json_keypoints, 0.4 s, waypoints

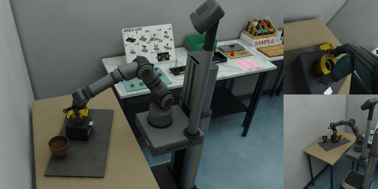R 508 -65 147, 0 0 -100, 6 -100 0, 68, tips 13 -1 104, 20 79 105, 5 80 105. Base. Camera 590 1037 1063, -30 -75 -59, -94 35 3
{"arm": {"points": [508.1, -65.3, 266.5, 505.6, -21.4, 146.6, 510.5, -108.8, 146.4], "thumb": [13.1, -0.8, 104.4], "index": [20.4, 79.0, 105.3], "middle": [5.1, 79.9, 105.3]}, "base": [0.0, 0.0, 0.000]}

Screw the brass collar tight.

{"arm": {"points": [508.3, -64.6, 266.1, 471.7, -40.8, 146.3, 543.9, -87.8, 145.9], "thumb": [13.1, 0.1, 104.4], "index": [20.4, 79.4, 105.3], "middle": [5.1, 79.1, 105.3]}, "base": [0.4, -0.4, -0.001]}
